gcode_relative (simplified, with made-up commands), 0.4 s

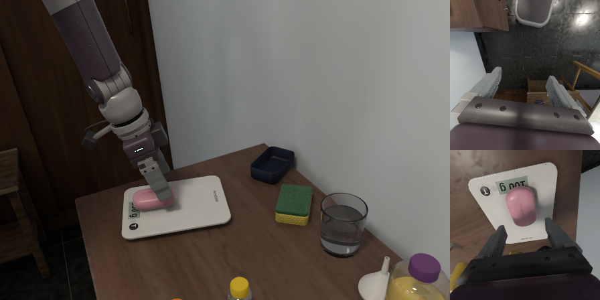R 250 -449 72, 0 -28 -96, 100 -3 0, 80. L 413 -33 289, 0 0 -100, 0 100 0, 94. Camera -402 -450 509, 84 -17 -51, -23 -97 -6

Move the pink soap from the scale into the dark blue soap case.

T1 G91 G1 X-0.1 Y0.7 Z-18.6 A0.1 B0.0 C1.0 S80.0
T2 G91 G1 X-0.3 Y0.3 Z0.1
